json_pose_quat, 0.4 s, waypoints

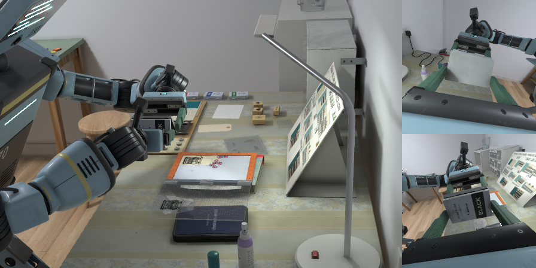R 504 -23 282, 0 96 -28, 100 0 0, 96. L 504 43 279, 1 -98 -21, -100 -1 0, 98. Base. Camera 875 -1213 808, -19 90 -40, 98 17 -7
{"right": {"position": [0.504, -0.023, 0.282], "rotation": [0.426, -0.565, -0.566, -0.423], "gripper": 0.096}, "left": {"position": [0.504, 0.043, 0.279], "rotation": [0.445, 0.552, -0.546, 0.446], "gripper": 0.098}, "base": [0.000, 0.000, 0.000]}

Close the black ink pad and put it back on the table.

{"right": {"position": [0.499, -0.013, 0.304], "rotation": [0.500, -0.503, -0.497, -0.500], "gripper": 0.080}, "left": {"position": [0.498, 0.031, 0.300], "rotation": [0.509, 0.494, -0.485, 0.511], "gripper": 0.080}}
